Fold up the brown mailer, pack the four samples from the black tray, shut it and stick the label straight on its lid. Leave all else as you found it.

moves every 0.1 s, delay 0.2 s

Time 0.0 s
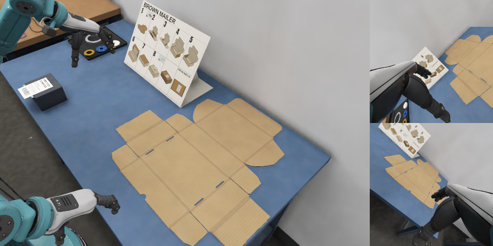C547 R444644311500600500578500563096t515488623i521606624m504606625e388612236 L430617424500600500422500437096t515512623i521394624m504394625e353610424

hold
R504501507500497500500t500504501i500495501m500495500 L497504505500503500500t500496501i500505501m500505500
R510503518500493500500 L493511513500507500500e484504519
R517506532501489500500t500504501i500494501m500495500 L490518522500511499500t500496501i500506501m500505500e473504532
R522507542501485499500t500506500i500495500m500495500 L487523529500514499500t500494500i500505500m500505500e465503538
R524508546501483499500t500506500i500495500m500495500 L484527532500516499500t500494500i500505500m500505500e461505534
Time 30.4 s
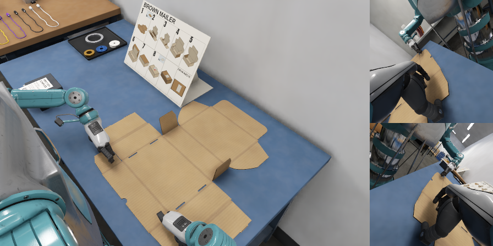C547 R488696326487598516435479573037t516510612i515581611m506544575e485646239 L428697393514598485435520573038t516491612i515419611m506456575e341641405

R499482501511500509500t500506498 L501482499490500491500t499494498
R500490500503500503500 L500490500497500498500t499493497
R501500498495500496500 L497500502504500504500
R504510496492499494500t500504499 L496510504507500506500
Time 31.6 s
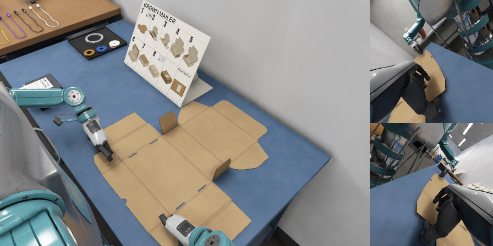C547 R489698325487598516435479573034t515513610i515581611m506544575e485645239 L427699394514598485435520573034t515487610i515419611m506456575e341641405

R497487503508500507500t500500501 L502487497492500493500
R498489502507500506500 L501489498493500494500
Lt501497499
Rt500503499
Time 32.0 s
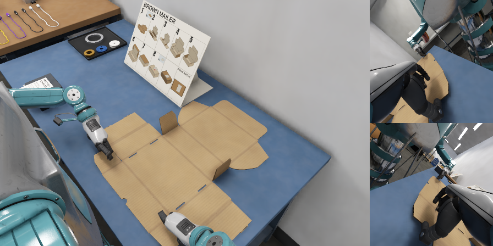C547 R488695326481596523437470572037t515510611i515581611m506544575e484645238 L428695393520596479436529571036t515489611i515419611m506456575e340641404

Rt500504499
Lt500496499
R497494502503500504500t499505498 L502494496496500497500
R495484504508500508500 L503484495491501492500t500496499
R493478506510500509500t499506498 L506477492490501491500t500495499
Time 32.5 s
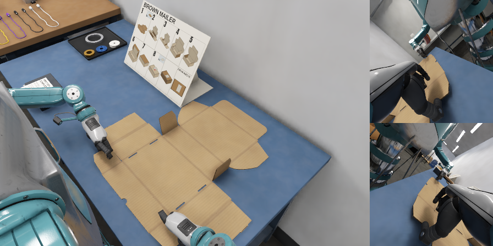C547 R488694326480595523437469571037t515510611i515581611m506544575e484645238 L428695393521595478436530571036t516489611i515419611m506456575e339641404

R489477510508500507500 L509477489492500493500
R487480514505499505500t500506498 L511480485t499495498
R484484517 L514484482497500498500t499495499
R482489519t500504500 L516489480t499495500
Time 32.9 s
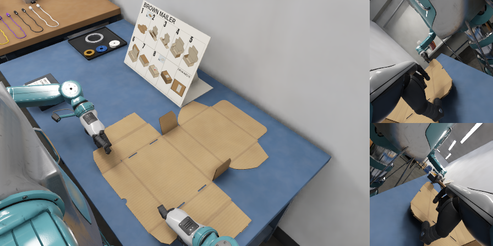C547 R486685328472590533440457568035t515513609i515581611m506544575e484645237 L430685391529590468440543568035t516488610i515419611m506456575e339640404

R481495520 L518494479t500498501
R483495520t500501502 L518495480t500499501
R483497519t500499501 L517497480t500500501
R482499519t500499501 L517499481
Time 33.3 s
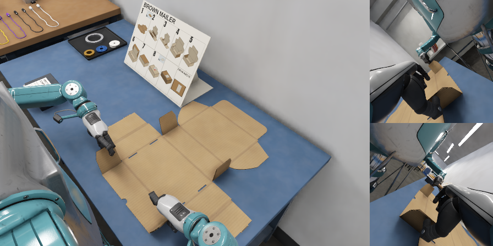C547 R479681336470589534440455567031t515516609i515581611m506544575e483648241 L437681383530590467441545567031t515484609i515419611m506456575e343643403

R483501518t500498501e492510514 L516501482t500501501
R485502516 L512501486
R487504514t500499501 L506500492t500501500
R488506513 L500500500t500501500
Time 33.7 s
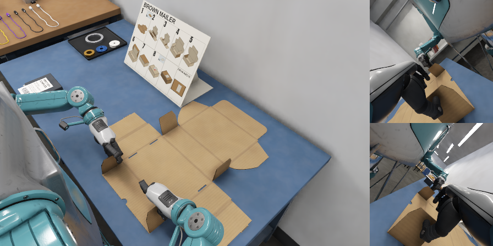C547 R471681344470589534441455567033t515514610i515581611m506544575e480652247 L444681374530589467441545567033t515486610i515419611m506456575e348647401

R489508513 L496499505
R489511513t501500500 L493498509
R490513512 L491497510
R491514510t501500499 L491496510
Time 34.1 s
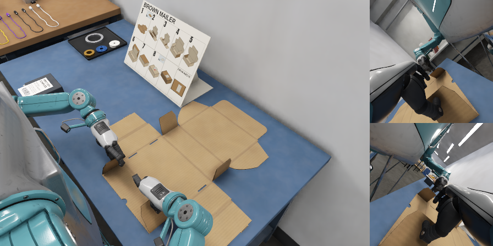C547 R467683349470589534441455566034t515513611i515581611m506544575e478654252 L444680375530589467441545567034t515487610i515419611m506456575e347647401

R493514508 L491496509
R494513506 L494497507
R497509503 L497498503
R502498498 L503502496
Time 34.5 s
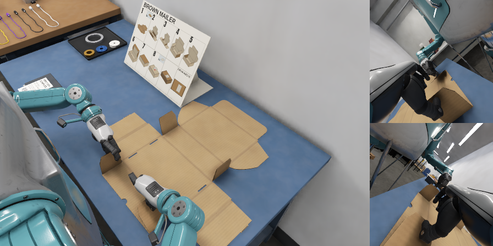C547 R464689353470589534441455566034t516513610i515581611m506544575e476656255 L440679379530589467441545567034t515487610i515419611m506456575e344644403

R508484491t499499500 L512506487
R515476483 L519509479
R520477477 L521510476
R521483476 L520511478
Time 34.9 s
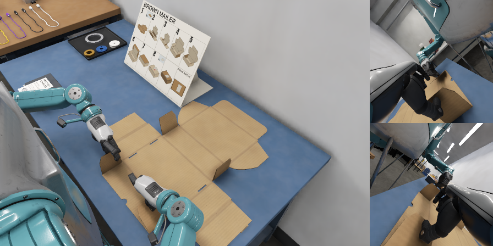C547 R465686351470589534441455566034t515513610i515581611m506544575e478654252 L443680376530589466441545567034t515487610i515419611m506456575e347647401

R520489477 L516514482
R518492481t500501500 L513515486
R514494485 L509515490t501500500
R509497490 L506513493
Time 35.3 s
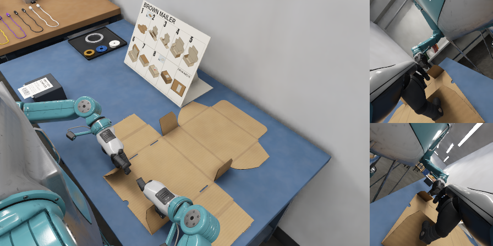C547 R474680341470589534441455567035t515512610i515581611m506544575e482649244 L450686368530589466441545567034t515487610i515419611m506456575e354652397

R505498494 L504510495
R502499497 L502507497
Lt500501499
hold
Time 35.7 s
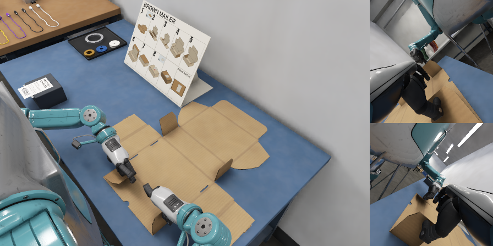C547 R477678337470589534441455566034t515513610i515581611m506544575e483648241 L453691365530589466441545567034t516487610i515419611m506456575e356653395

hold
hold
Lt500500501
R503498497 L497495503
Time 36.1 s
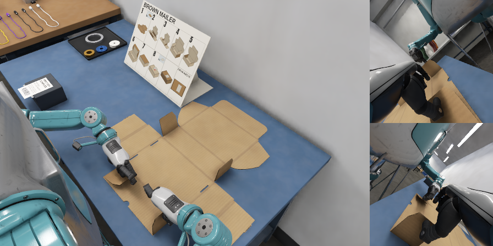C547 R477678337470589534441455566034t515513610i515581611m506544575e483648241 L453691365530589467441545567034t515488609i515419611m506456575e356654395

R509493491499500499500 L492485510
R515490484498500498500 L484476519
R520490479497500498500e507488486 L476471527
R524492478496500497500 L471473532
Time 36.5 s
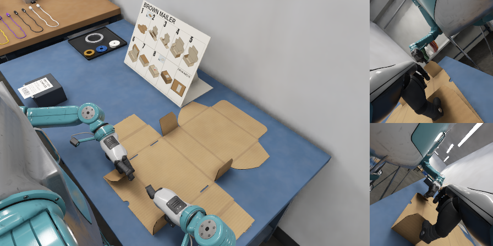C547 R481676334471590533440456567034t515513610i515581611m506544575e485645239 L449685369530589467441545567034t515487610i515419611m506456575e352651398

R529494479496500496500 L468478536500500501500
R533498483496500496500 L466483539502500502500
R537502489495500496500 L466486540503500504500
R539504495495500496500 L472492543505501505500
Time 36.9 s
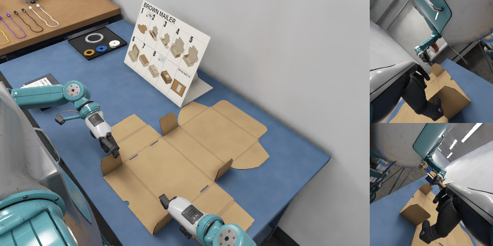C547 R495673324477593528438464570034t515513610i515581611m506544575e490640234 L434675386529590469440543567034t515487610i515419611m506456575e340640406

R540506498496500496500 L482498548506501505500
R539510501496500497500 L493503551506500505500
R538513503496500497500 L502508552505500505500
R535515505496500496500 L508513552505500505500
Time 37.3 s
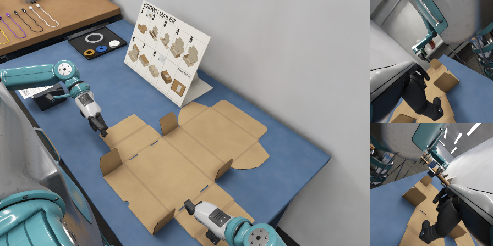C547 R509676324480595523437470571034t515513610i515581611m506544575e497638240 L427674404523594475438534570034t515487610i515419611m506456575e337632413

R532518507496500496500 L511516551506500505500
R527520507497500497500 L512521545506500505500
R521521506497500498500 L514527536505500504500
R514521505498501498500 L512529524503500503500
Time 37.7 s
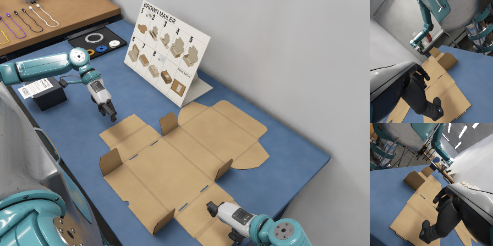C547 R523683326484597518435476572034t515513610i515581611m506544575e502639250 L431681425516597482436525573034t515487610i515419611m506456575e350634419

R507519503 L507527513
R502514501500500499500 L502519505502499501500
R501507500 L500509501
hold
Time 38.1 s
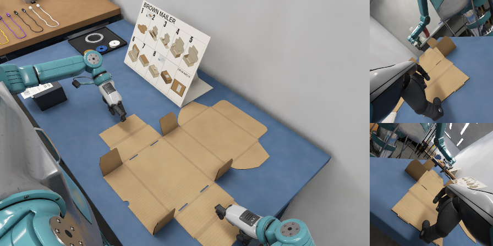C547 R527692327486598516435479573034t515513610i515581611m506544575e503640255 L434692432513598484435521573034t515487610i515419611m506456575e359637419

hold
hold
R504508499500499500500 L500508495500499500500
R507515499499498499500 L500515490500498500500
R505517500498498498500 L501518491502498502500
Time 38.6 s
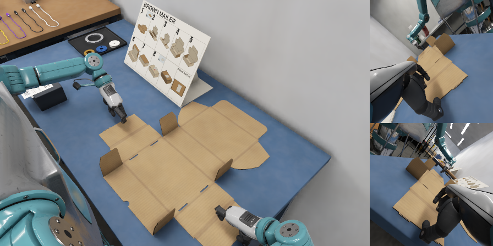C547 R527692327486598516435479573034t515513610i515581611m506544575e503640256 L434692432514598485435520573034t515487610i515419611m506456575e359637419

R501515501496499496500 L501516496504499503500
R499511501 L500511499
R500505501 L500506499501500501500
R499504501t500499501 L501505498
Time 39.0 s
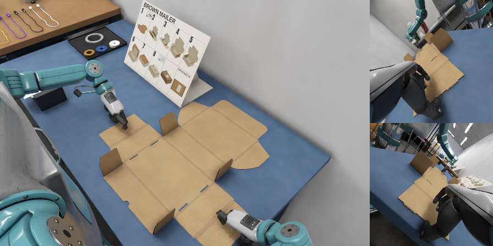C547 R529699327490599512433484572034t515514610i515581611m506544575e504641259 L435699429511599489433516572034t515487610i515419611m506456575e359639417

R498503503 L502504497
R496503504 L504504496
R495503505 L504504495
R495503504 L504504495t500501502
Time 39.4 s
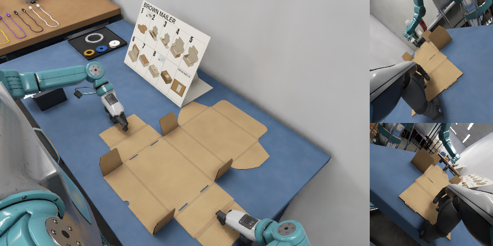C547 R529699328490599512433485572034t515513609i515581611m506544575e503641260 L435699429510599490432515572034t515487609i515419611m506456575e359639417

R496504503t500499502 L503504495
R497504502t500499502
R497503502 L501503497t500501502
R497500501501500502500 L501499498498500499500
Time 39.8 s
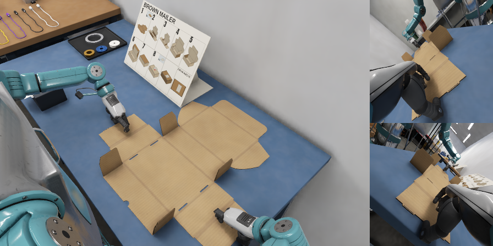C547 R528699329491599512433485572035t515512610i515581611m506544575e503641260 L436699427510599490432514572035t515488610i515419611m506456575e359640417

R498495500502500503500 L501494498497501498500
R500489499507500507500 L499489500492501493500t501499501
R502484498512500511500 L498484502488500489500
R501481499513500512500t501502499 L499481501488500489500
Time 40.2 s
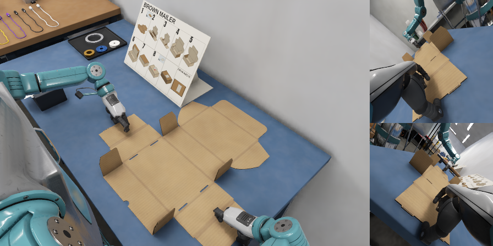C547 R527696329486598515433479572036t515511612i515581611m506544575e503641259 L436696427514598485434521572036t515489612i515419611m506456575e359640417

R500482501510500509500 L501482500490500491500t500499499
R501491499502500502500t500501499 L499491502498500498500
R504501496494500495500 L496501505505500505500
R505511493492500493500 L494511506508500508500t500500499
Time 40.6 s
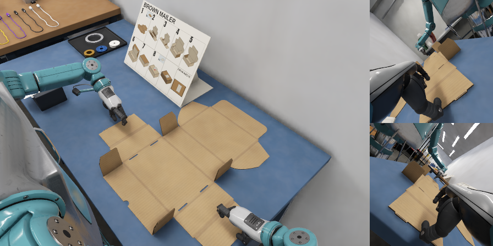C547 R527690329475593528437462568034t516513611i515581611m506544575e503641260 L437690427526593473437538568034t515487611i515419611m506456575e358640416

R505517494493500493500 L495517505507500507500
R503520497494500495500 L497520503506500505500
R501517500495500496500 L499518501504500504500
R500510501 L500511499
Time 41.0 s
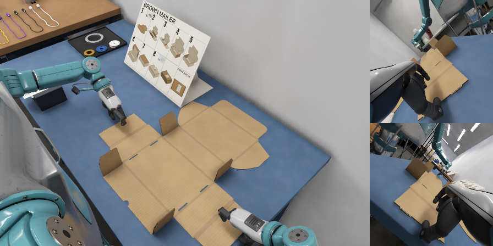C547 R530695327484597519434475571034t515513610i515581611m506544575e504640259 L434695429516597482434524571034t515487610i515419611m506456575e358639417

L501504499501500501500
hold
hold
R498502501 L501502498
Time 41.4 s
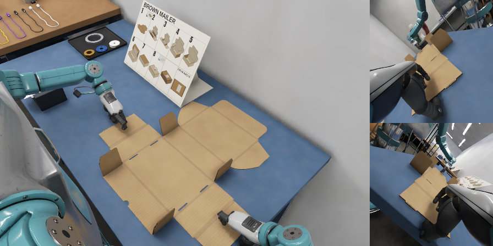C547 R530698327486598516434479572034t515513610i515581611m506544575e504641260 L434699429514598485433520572034t515487609i515419611m506456575e359640417

R496502503 L503502496t499500501
R495501505 L505501494
R495500505501500501500t500499501 L505500494499500499500
R496493504505500504500 L503493496495500495500t500501501
